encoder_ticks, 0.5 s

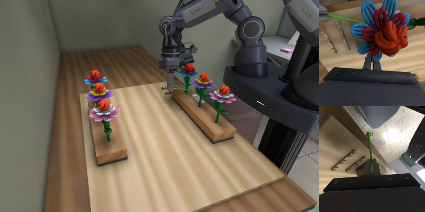R joints 35 32 10 117 17 44 -97, 353 -208 59, -5 65 -76, -84 38 38, 5. L joints -44 66 -6 67 -19 65 35, 478 -119 86, 3 14 -99, 27 95 15, 5. Torso joints 509. Base. Camera 780 517 432, -32 -79 -53, -93 36 2
2445,2407,2163,3383,2240,2554,939,5,1552,2800,1978,2815,1837,2790,2441,5,509,0,0,2048

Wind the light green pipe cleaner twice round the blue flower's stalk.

2461,2446,2199,3301,2187,2599,817,0,1586,2779,2111,2866,1756,2732,2045,0,509,0,0,2048
